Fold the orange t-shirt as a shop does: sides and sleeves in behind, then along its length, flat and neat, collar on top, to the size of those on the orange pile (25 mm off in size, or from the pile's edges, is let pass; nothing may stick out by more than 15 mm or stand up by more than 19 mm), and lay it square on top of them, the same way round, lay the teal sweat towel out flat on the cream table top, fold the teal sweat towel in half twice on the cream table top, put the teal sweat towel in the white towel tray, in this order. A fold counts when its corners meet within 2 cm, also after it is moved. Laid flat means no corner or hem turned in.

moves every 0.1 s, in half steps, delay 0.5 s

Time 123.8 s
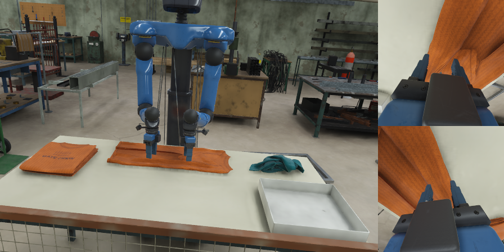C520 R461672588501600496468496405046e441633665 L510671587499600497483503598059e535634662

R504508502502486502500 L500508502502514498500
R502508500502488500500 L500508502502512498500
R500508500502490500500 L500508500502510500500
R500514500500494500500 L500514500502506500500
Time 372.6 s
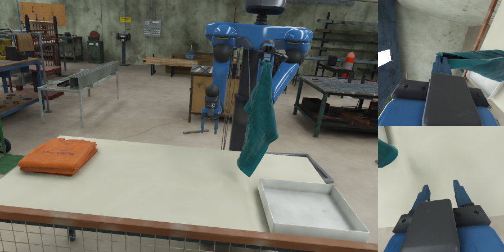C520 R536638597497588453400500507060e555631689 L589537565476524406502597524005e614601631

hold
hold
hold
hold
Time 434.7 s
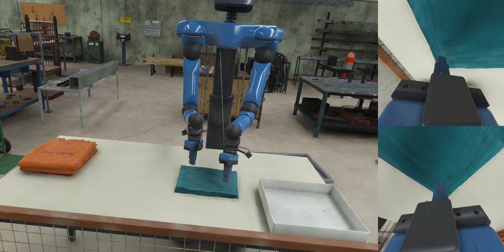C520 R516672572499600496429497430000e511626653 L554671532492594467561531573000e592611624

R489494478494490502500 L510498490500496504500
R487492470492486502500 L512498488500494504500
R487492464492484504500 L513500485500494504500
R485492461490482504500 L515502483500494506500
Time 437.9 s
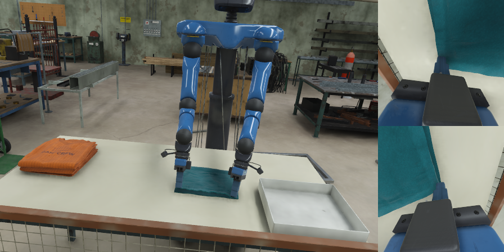C520 R500677527495593464488464408000e506611627 L563682519482592465542539582000e596602612

R512490554510524496500
R512492558510524496500
R512496562510524496500
R512498564512524496500
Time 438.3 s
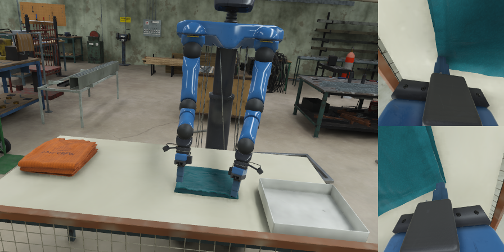C520 R501673533494595470476469408000e507614631 L563682519482592465542539582000e596602612

R512500564512526494500
R514502564512526494500
R514506568512524494500
R515510570512522494500
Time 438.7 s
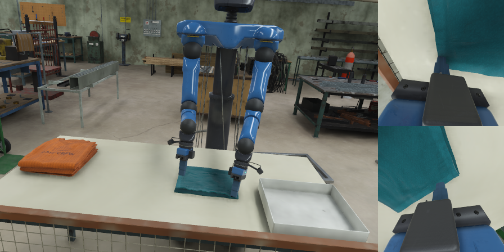C520 R504671546492597478458477412000e508619638 L563682519482592465542539582000e596602612

R514514568512522492500
R514514560510522492500
R510516546510520494500
R507518532510518494500
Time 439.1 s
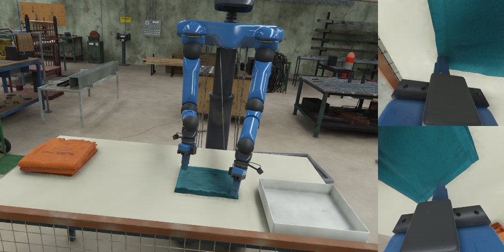C520 R507671560493599488441486420000e509623647 L563682519482592465542539582000e596602612

R505520518508514496500
R502524508506508498500
R500532502502504498500
R500534500
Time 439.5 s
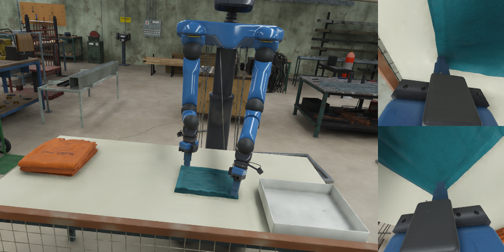C520 R509674572497600495429494429000e509626654 L563682519482592465542539582000e596602612

R500522502
hold
hold
R498504500500494500500 L508502510502494500500
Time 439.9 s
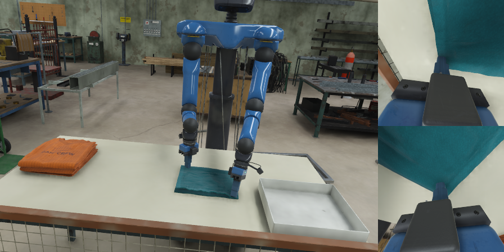C520 R510680576500600500423500436000e509627655 L563682519482592465542539582000e596602612

R494504498500488500500 L517502519504488498500
R492502498502486500500 L521502527504486498500
R492502498502484500500 L521502531506484498500
R492502498500482500500 L523502533506482498500
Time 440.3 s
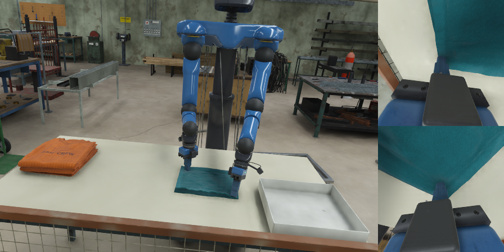C520 R510683576500600499423500436000e509627656 L563682520482592465542539582000e596602612

R490502496500480500500 L525502535506480498500
R490502494500478502500 L525502539506480498500
R492502494500478502500 L526504543508478498500
R492502492500476500500 L528504547508476498500
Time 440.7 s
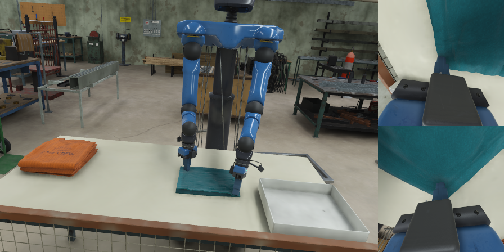C520 R509683575500600500430500429000e508626655 L567682525487593466534536587000e598609619

R492502492500476500500 L528502551508476498500
R494502490500474500500 L526502555508474500500
R498502490500472500500 L526502555508472500500
R500502490500472500500 L524502559508472500500
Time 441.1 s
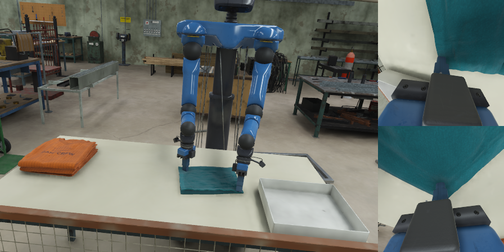C520 R507683575500600500440500420000e508626654 L572682532492595468523533592000e600614625

R500502488500472500500 L522504561508472500500
R501502486498470500500 L522504563508470500500
R503502486498470500500 L520502565510470500500
R507502486500470500500 L518502567510470502500
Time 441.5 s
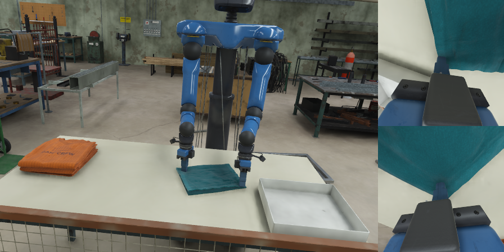C520 R506683573500600500459500409000e508625652 L578682545499596473502527596000e603621636

R509502486500468500500 L514504568508470502500
R511502486500468500500 L513502570506470502500
R514502487500470500500 L511502570506470502500
R516502487500470500500 L508504568506470502500
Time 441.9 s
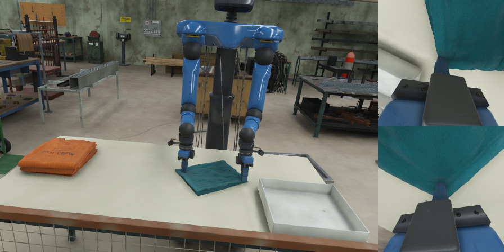C520 R506683570500600500479500402000e508625650 L583682558504598479481521596000e606626646

R518502487500470500500 L506502568506470502500
R520502487500470500500 L502502568506470504500
R520502489500470500500 L500502564506470504500
R522502489500470500500 L498502562506472502500
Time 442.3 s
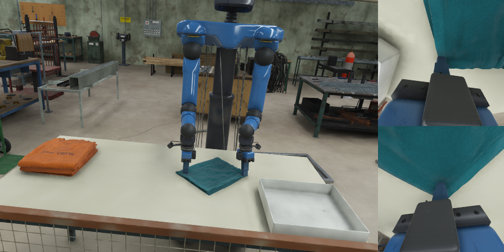C520 R508683567500600500499500400000e508624648 L585682571506599484463517591000e608628654

R524502489498472500500 L496502560504472502500
R524502491498474500500 L496502558504474502500
R524502493500474500500 L494502554504474502500
R524502495500476500500 L492502552502476502500
